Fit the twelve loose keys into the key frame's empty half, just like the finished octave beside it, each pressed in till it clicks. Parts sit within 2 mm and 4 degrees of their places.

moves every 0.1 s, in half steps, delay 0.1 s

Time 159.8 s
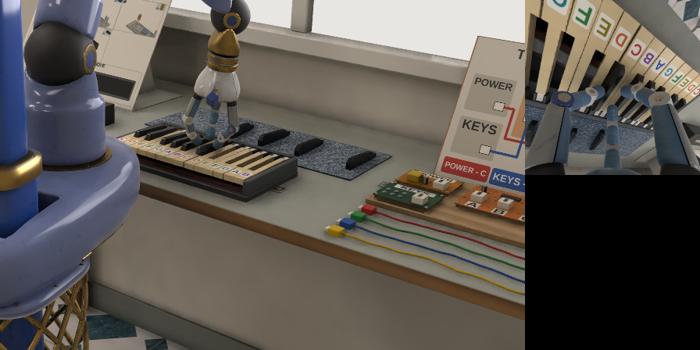C521 R480636662486599508418484556029t500478647i519511647m481511646e440511640

R501500498t500501500
R500502500
R500504500502500501500
R500504500
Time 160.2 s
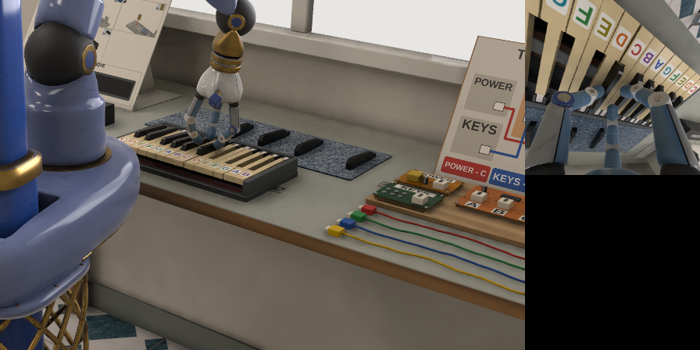C521 R480636662483598510419480555028t500478647i519511647m481511647e442511639

hold
R500502500
R500504500
R500500500
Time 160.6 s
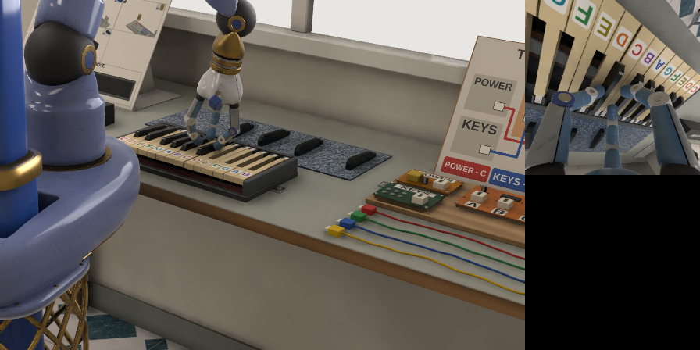C521 R480637662482598511419479555028t500478647i519511647m481511647e442512639

hold
hold
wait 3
R500498500t500500499
R503496500
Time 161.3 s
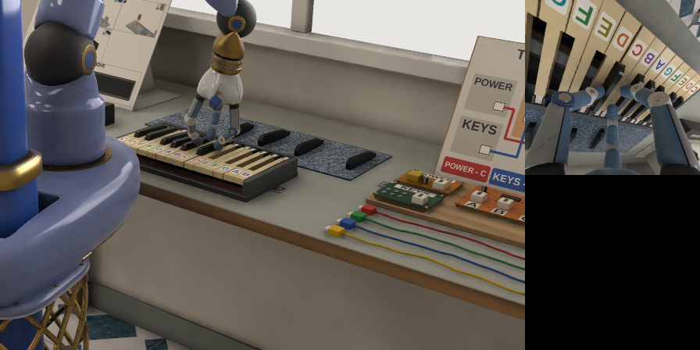C521 R480637661482598510419479555028t500478647i519511647m481511647e442512639

R504492498498500499500
R504486498494500498500
R503480503490498494500t500500501
R505478504486498488500
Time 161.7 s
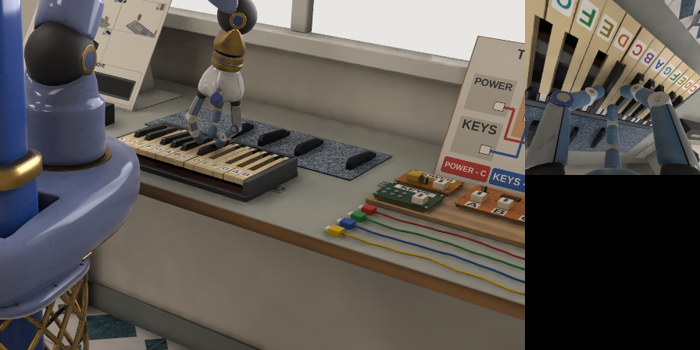C521 R481635661483598509419481555028t500478646i519511647m481511647e441511639

R513484500483498486500
R520496499482498487500
R520504499485500490500
R514504499491500492500
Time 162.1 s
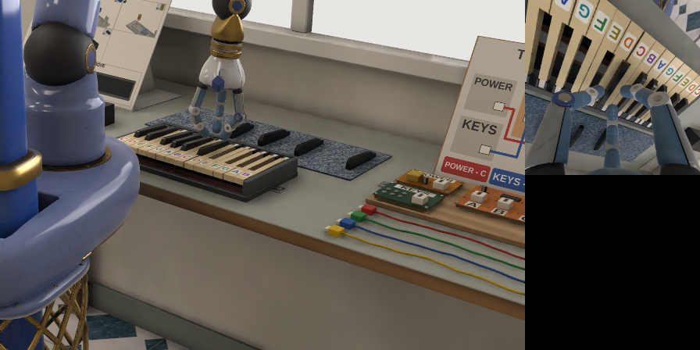C521 R483632661491600499417493555028t500478647i519511647m481511647e436511641

R506504500
R503502500498500499500
hold
hold
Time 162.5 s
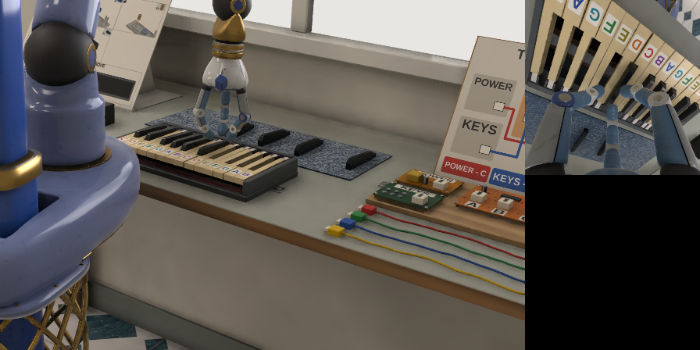C521 R486633661495600493417500556028t500478647i519511647m481511647e435513644

R501508498500500497500
R504516498
R503518497
R501516498
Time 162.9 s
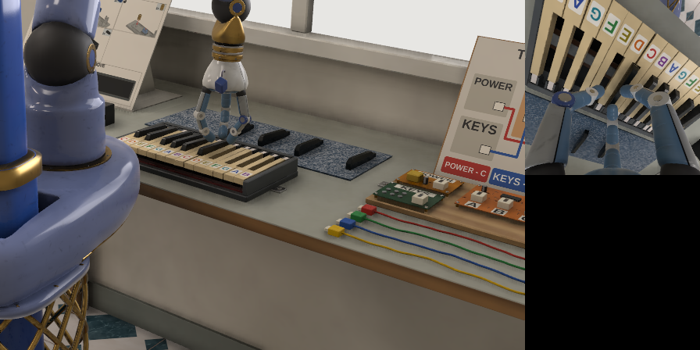C521 R486634660496600492417501556028t500478647i519511647m481511647e435513645

R499514502
R499518502
Ri500501501
R498518499m499501502
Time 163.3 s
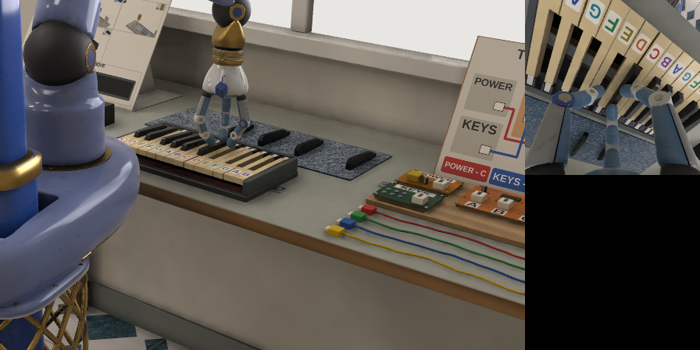C521 R486636661496600493417501556027t500478647i520510646m482510645e436514646

Ri499502502m499502502
hold
Ri499503502
hold
R500514500m498503503
R498494499i499504502
R500474500i499504502m498503503
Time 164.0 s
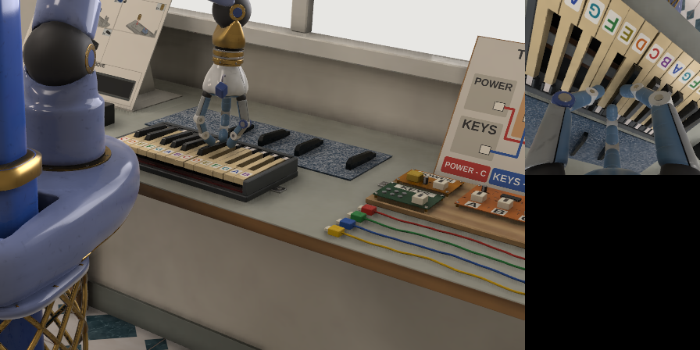C521 R486636661496600493417500556027t500478647i520510646m482510645e436514645

R501470514i500501500m499502501e483494496
R502482531i500498499m501499499e487504512
R506492563501498498500e493516526
R511494589504496498500e497524537
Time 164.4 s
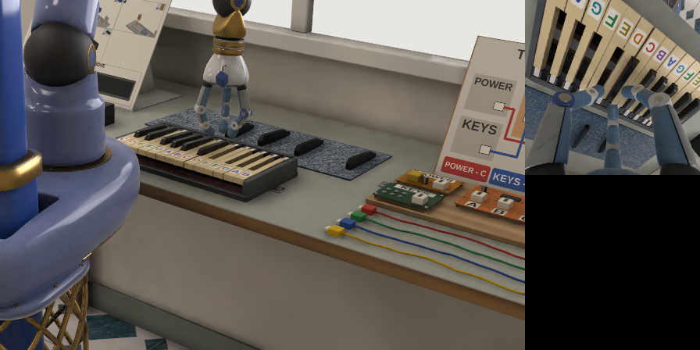C521 R486631664496600492417501556029t500478647i519513647m480512648e434513645

R512494603505496497500
R512498608505496497500
R512500608505496497500
R511504607505496497500
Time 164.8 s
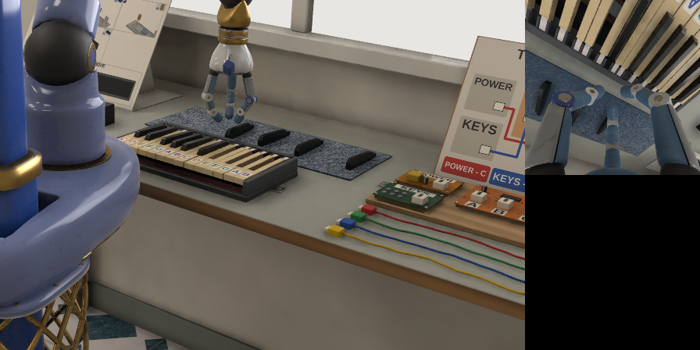C521 R489630685498600495415502553028t500478647i519511647m481511647e434520654

R513514604507496498500e511554546
R511522597
R508526573504498498500
R506526545504498498500
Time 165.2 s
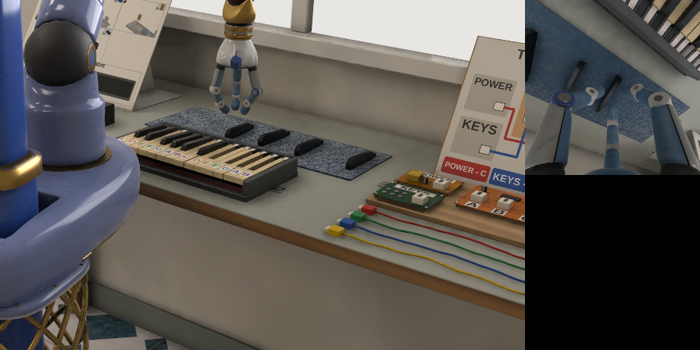C521 R492633708500600497414501551028t500478647i519511647m481511647e436532664

R503524521
R503520505
R501514498
R498508499
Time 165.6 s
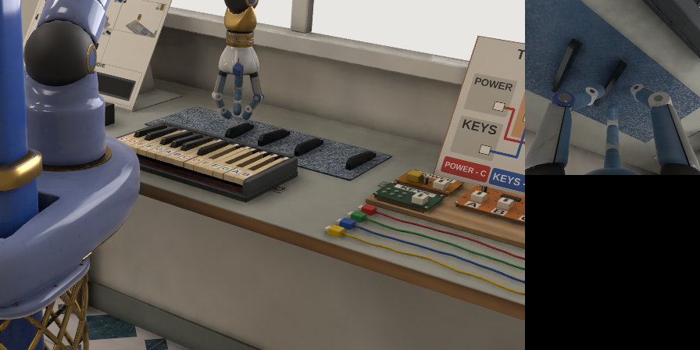C521 R493639714501600498414501550028t500478647i519511647m481511647e438537667

R500504500
hold
hold
hold
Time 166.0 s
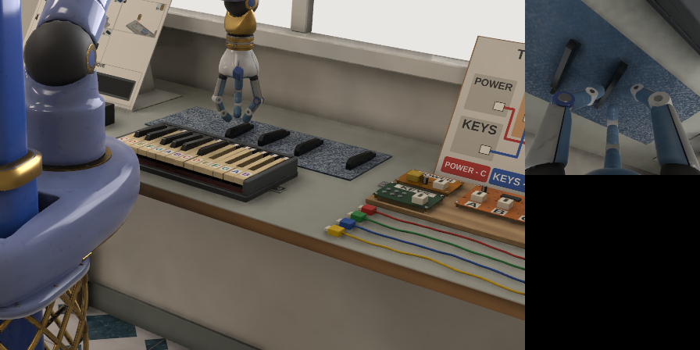C521 R493640714501600499414501550028t500478647i519511647m481511647e438538668

R498504499503500500500
R500510497
R501514498502500501500
R501518498
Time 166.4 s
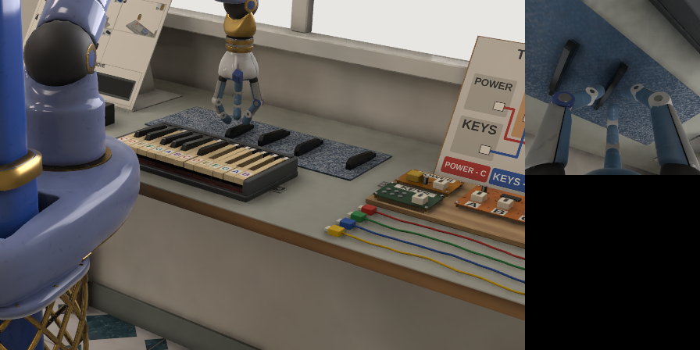C521 R493641714501600500414501550028t500478647i519511647m481511647e439537667

R501518498
R500516500
R500512500
R500506500
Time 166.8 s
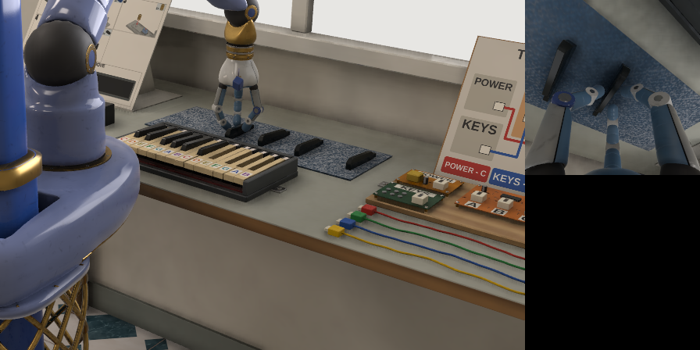C521 R493645714500600500414500550028t500478647i519511647m481511647e440539668

R500502500
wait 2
Rt500504500i498498500m503498500
Rt500506500i496497500m505497500
Rt500506500
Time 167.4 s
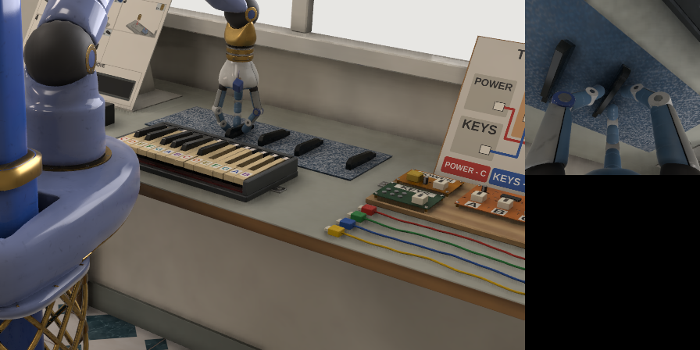C521 R493646714500600500414500550027t500479647i518511647m481511647e440540669

Rt500506500i496498500m505497500
Rt500504500i495498500m505497500
Rt500500499i495497500m506496499
Ri495496500m507495499
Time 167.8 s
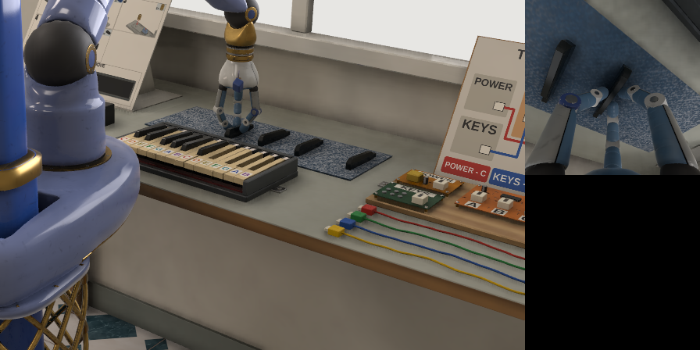C521 R493646714500600500414500550017t500484648i514509647m486509648e440540669

Ri494496499m507495499
Ri494496499m501498499
Ri494496499
Ri494496499
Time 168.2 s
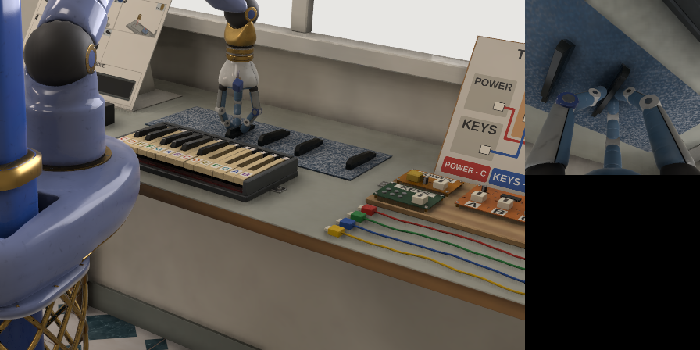C521 R493646714500600500414500550011t500482647i509506647m491506648e440540669

Rt500507497i493495495m509494495
Rt500516493i484489488m520488488
Rt500524487i476484478m527484479
Rt500525486i475484478m526484479
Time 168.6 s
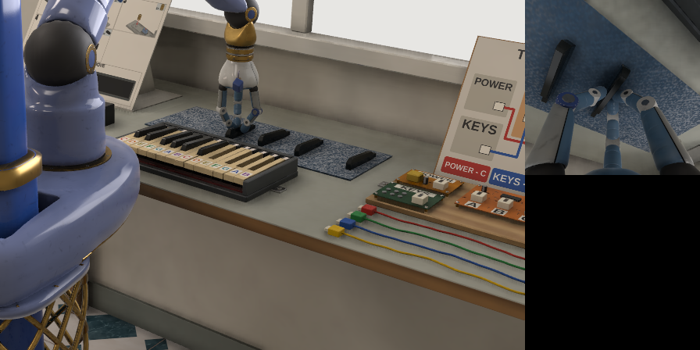C521 R493646714500600500414500550006t500482647i506505646m493504646e440540669

R500492500i474484477m527483478
R500480500
R498466499
R498456496e488480490
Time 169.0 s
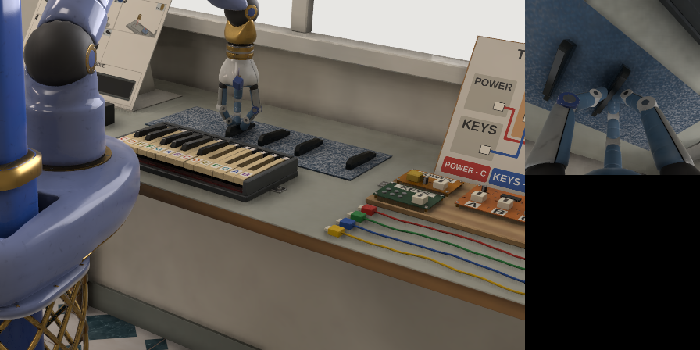C521 R493644714500600500414500550004t500483646i505505646m495505646e440539668

R499456486
R499458473499502502500
R498458448496502502500
R494460424495502503500
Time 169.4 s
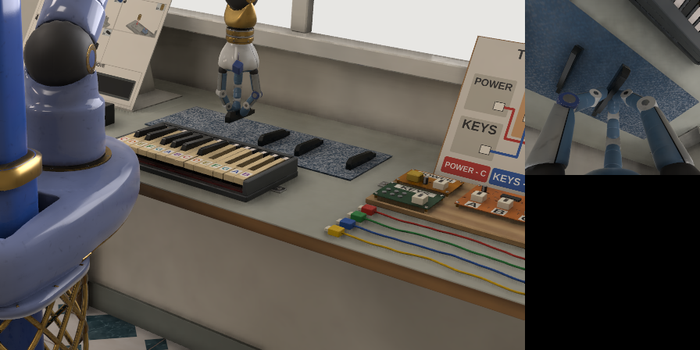C521 R493634711500600500414500551004t500483646i505505646m495505646e437533664

R492472411495504503500
R493488407493504502500e488460465
R493496407492502503500e489468470
R492500408492502503500e495470469
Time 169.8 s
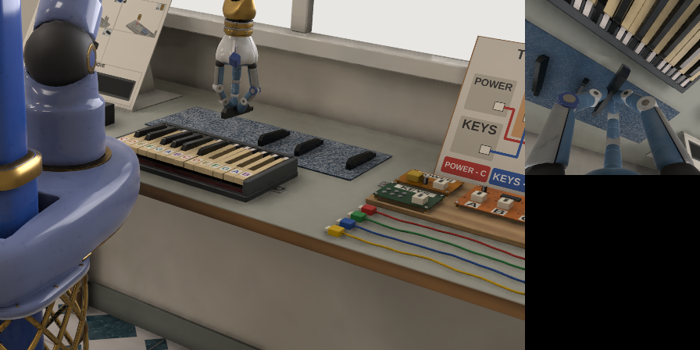C521 R491628692498600497415500553004t500483646i505505646m495505646e435522655

R493500407492504503500e497472466
R493500407492504503500e499474467
R495502408493502502500e501478469
R494504415493502502500
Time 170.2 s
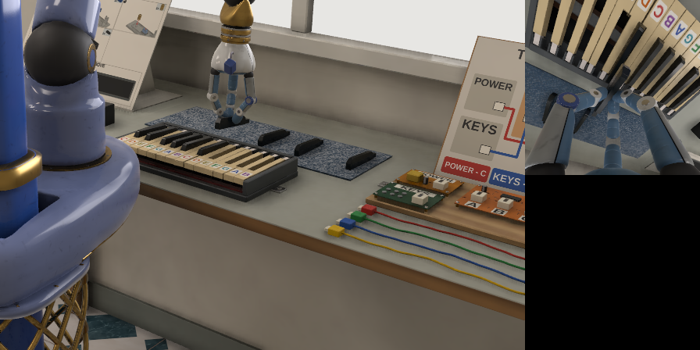C521 R489628675496600493416500555004t500483646i505505646m495505646e434515648

R495504438
R499506462496502502500
R500508482
R500510494
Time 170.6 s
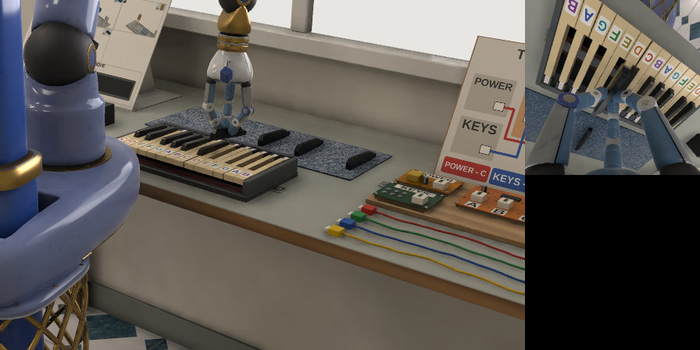C521 R488629658494599490417501556004t500483646i505505646m495505646e435512643

R500508500
R500506500
hold
hold
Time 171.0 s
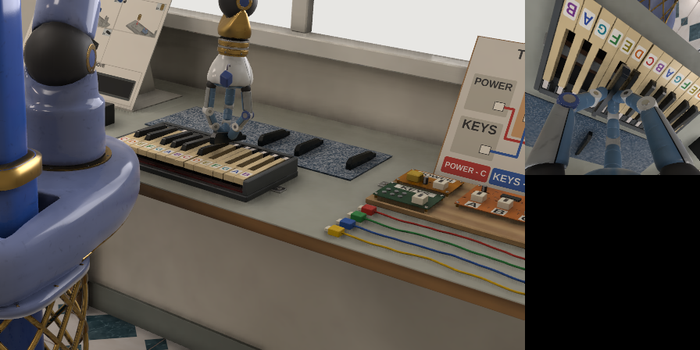C521 R488631657494599489417501556004t500483646i505505646m495505646e436513643

hold
R500504500506500502500
R500510500512502505500
R500514500511502502500
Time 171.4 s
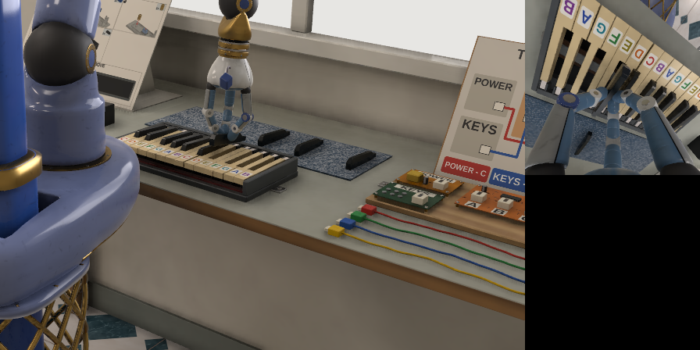C521 R487632657493599492417498556004t500483646i505505646m495505646e436513643

R500514500507500501500
R498514499
R500512500
R500510500
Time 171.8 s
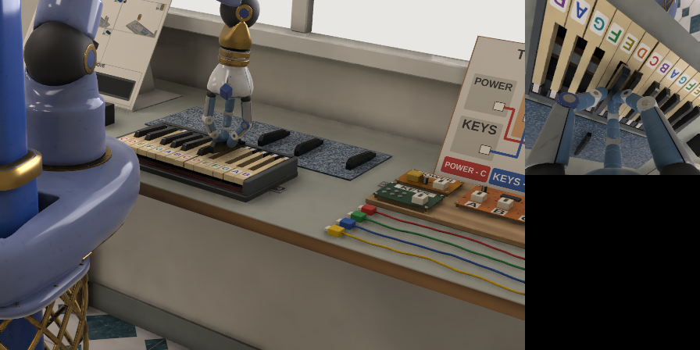C521 R487635657492600497418495557004t500483646i505505646m495505646e439513642

R500508500503500500500
R500506500504500498500
R501506498505500497500
R498506499505500497500
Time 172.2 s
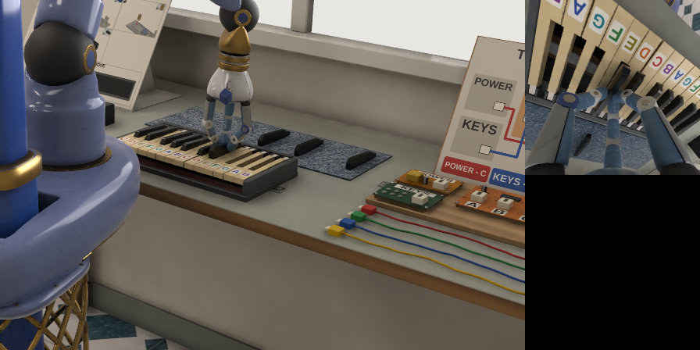C521 R487637658493600499418495556004t500483646i505505646m495505646e440513643

R498502499503500497500
R500500500501500498500
hold
hold
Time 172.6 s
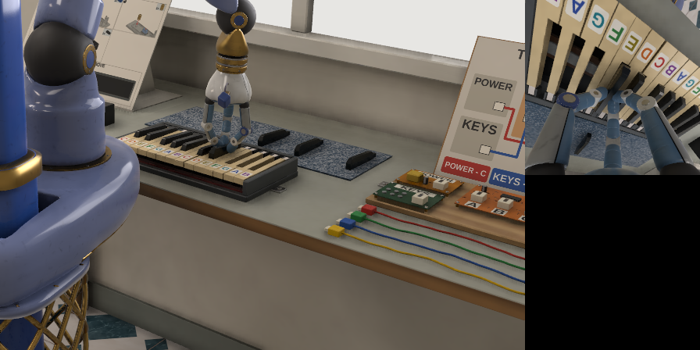C521 R487638657494600501418495556004t500483646i505505646m495505646e441513641

hold
R500500500t500512494i486491490m514491490
R500502500t500500501i499500500m501500500
Rt500499500i501500500m499500500
Rt500498500i501500500m499500500
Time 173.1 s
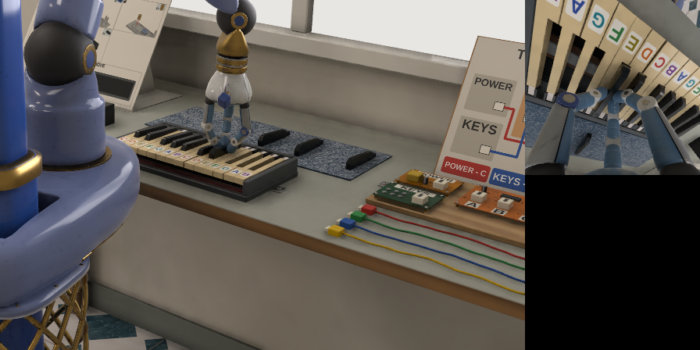C521 R487638657494600501418495556005t500483647i506505646m495505646e441513642

Rt500498499i501500499m499500499
Rt500497500i502500499m498500499
R500498500t500493500i509504499m489505499
R500492500t500492500i510504500m487505500
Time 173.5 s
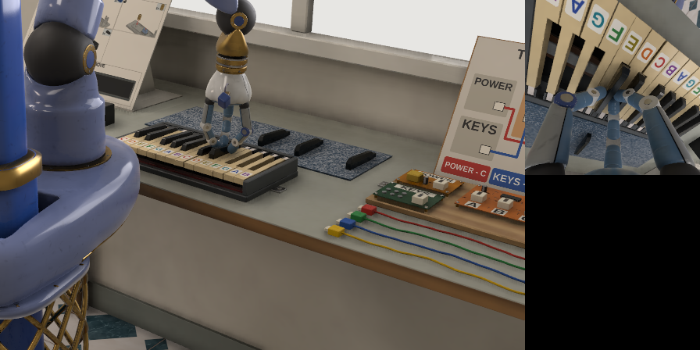C521 R487638657494600501418495556010t500481646i508507646m493506646e441513642

R501484498t500495500m490504501
R504478498498500499500t500501500m496501501
R511480499493500499500t500504500
R518486500489498498500t500505500
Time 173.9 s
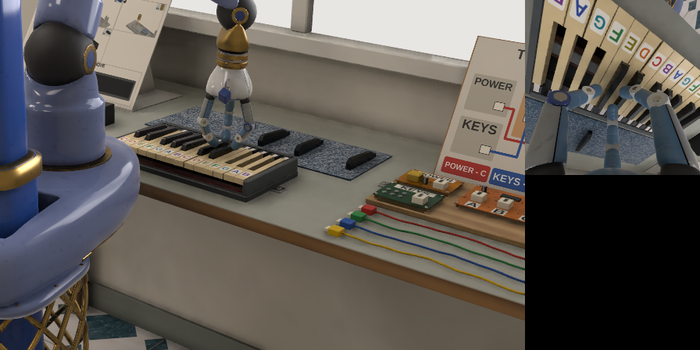C521 R488635657495600500418495556029t500474646i517510646m481511646e439511640

R520494499490498496500e493512523
R515500497494500498500m501500500
R508508499
R503512500
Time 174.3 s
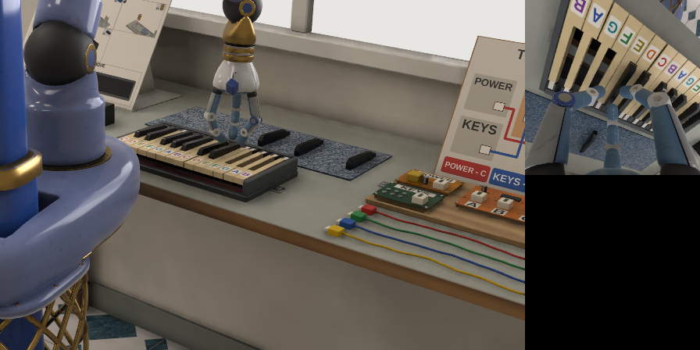C521 R491633657496600494417500556026t500479646i518511646m482510646e438513644

R500514500
R497514500
R499514502
R499514502
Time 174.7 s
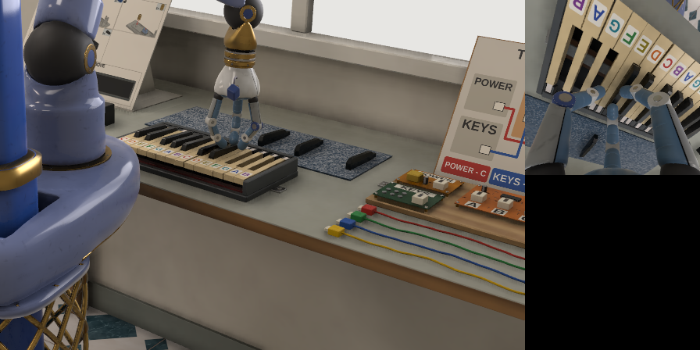C521 R492636657496600494417500556025t500479646i518510646m482510646e440514645

R500516500
hold
R498514499i499501502m499502502
Ri499502502
hold
Ri499502503m499503503
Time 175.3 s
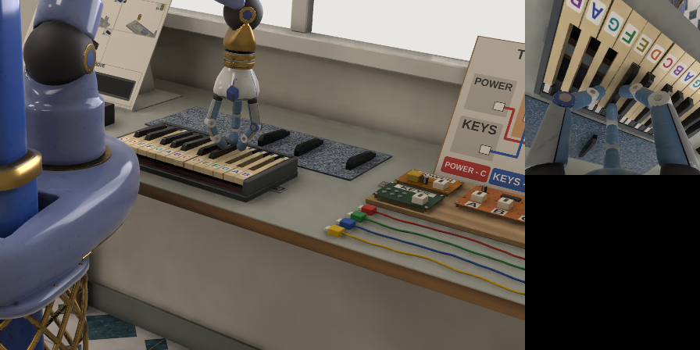C521 R491636657496600494417500556024t500479646i518509645m483509645e440515645

R500512500t500499500i500503503m497503503
R500492500i500504503m497504503
R502474501
R505472512i501501500m499501500
R509482529i501499499m501499499
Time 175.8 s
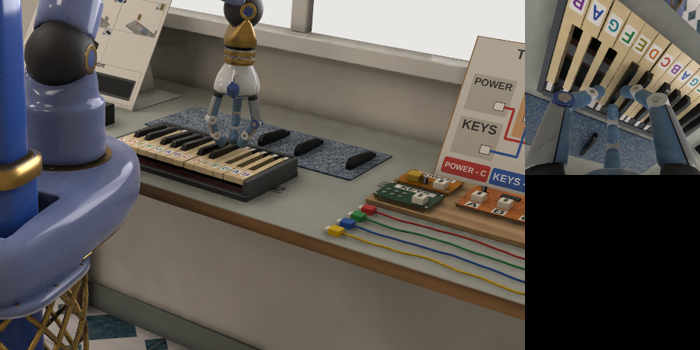C521 R491635657496600494417500556028t500478646i518512648m481512648e439513644

R523490556501500498500i501498498
R533492581503502497500i500499499m501499499e504532541
R538494594503502497500e511542549
R540498601504502498500e518544547
